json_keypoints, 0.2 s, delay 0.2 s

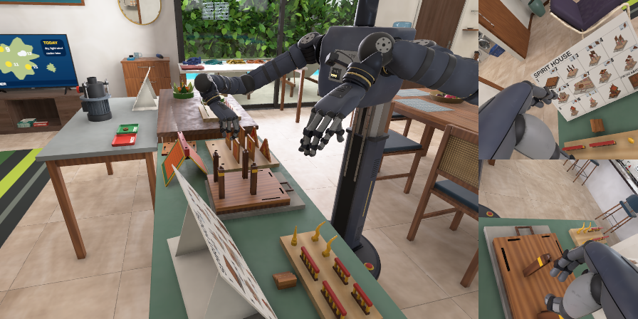R 518 -176 225, 0 3 -100, -39 92 3, 25, tips 15 27 124, 24 66 125, 6 67 125, -10 41 66, -21 39 60. L 549 320 382, 0 0 -100, -100 0 0, 96, tips 15 12 123, 21 -106 124, 4 -106 125, -13 -107 122, -28 -104 102. Base. Camera 1028 725 632, -47 -76 -44, -85 52 1
{"right": {"points": [517.7, -179.6, 344.8, 526.8, -196.9, 224.2, 509.3, -155.5, 225.4], "thumb": [14.7, 26.6, 124.4], "index": [23.6, 66.3, 125.2], "middle": [6.1, 66.8, 125.0], "ring": [-9.6, 40.6, 65.9], "little": [-21.4, 39.0, 59.6]}, "left": {"points": [549.5, 319.8, 502.2, 491.4, 319.8, 382.2, 607.4, 319.8, 382.1], "thumb": [15.1, 12.0, 123.1], "index": [21.1, -105.7, 124.2], "middle": [4.0, -106.2, 125.3], "ring": [-12.5, -106.9, 121.5], "little": [-28.1, -104.4, 102.2]}, "base": [0.0, 0.0, 0.000]}

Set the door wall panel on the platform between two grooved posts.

{"right": {"points": [478.3, -231.2, 336.0, 488.8, -243.2, 215.6, 464.3, -214.1, 216.6], "thumb": [15.4, 28.2, 124.4], "index": [23.6, 65.3, 125.6], "middle": [6.1, 65.4, 125.4], "ring": [-9.7, 40.6, 66.4], "little": [-21.4, 39.0, 60.2]}, "left": {"points": [549.2, 319.6, 502.2, 491.3, 319.6, 382.2, 607.3, 319.6, 382.3]}, "base": [-0.1, 0.0, 0.000]}
